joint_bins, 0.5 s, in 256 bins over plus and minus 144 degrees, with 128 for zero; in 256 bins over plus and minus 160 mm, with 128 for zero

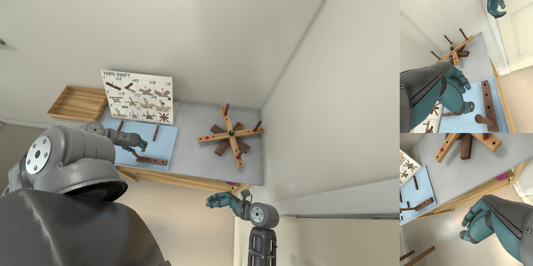R joints 14 14 -49 99 60 -88 54, 252 79 172, -87 36 -33, 46 37 -80, 10, tips 15 34 125, 21 59 125, 4 59 125, -12 60 122. L joints -66 -5 54 128 84 -64 -75, 68 453 172, 1 0 -100, -95 31 -1, 29, tips 15 -25 124, 24 -69 125, 6 -69 125, -10 -40 66. Torso joints 554. Base. Head 61 62. Camera 192 56 879, 23 41 -88, 87 -49 0

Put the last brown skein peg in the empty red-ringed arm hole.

128 128 128 128 128 128 128 27 128 128 128 128 128 128 128 128 128 128 128 128 128 128 130 123 131 127 123 76 128 128 128 128 128 128 128 128 128 128 128 128 128 128 128 128 128 128
